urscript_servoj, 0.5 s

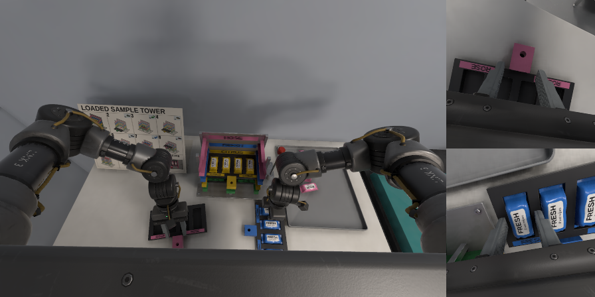R joints 62 26 -112 110 -65 -35 83, 331 -181 28, -1 0 -100, -100 2 1, 44. L joints 69 24 -125 109 -53 -1 -1, 241 174 48, -49 -8 -87, -16 99 -1, 50. Torso joints 938. Base. Head 1 56. Camera 121 1 772, 56 1 -83, 2 -100 0
servoj([1.0838, 0.4533, -1.9611, 1.9244, -1.1309, -0.6092, 1.4430]) # right
rq_move(154) # right
servoj([1.2060, 0.4130, -2.1754, 1.8965, -0.9308, -0.0197, -0.0088]) # left
rq_move(140) # left
set_torso([0.938])
set_base([0.000, 0.000, 0.0000])
set_head([0.0169, 0.9757])

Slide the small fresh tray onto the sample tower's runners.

servoj([1.0875, 0.4540, -1.9599, 1.9303, -1.1356, -0.6081, 1.4494]) # right
rq_move(162) # right
